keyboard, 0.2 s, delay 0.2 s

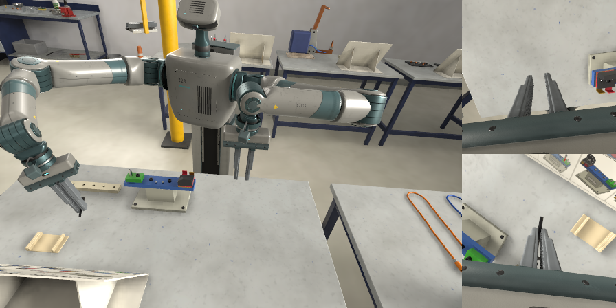R -422 602 512, 29 96 -1, -89 27 -36, 6. L 66 515 593, 0 100 0, -100 0 4, 23. Base. Camera 724, 4 59 81, 100 -6 0

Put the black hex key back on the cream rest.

R> a26 f19 s10 k2 q18 j4 x6 L> d1
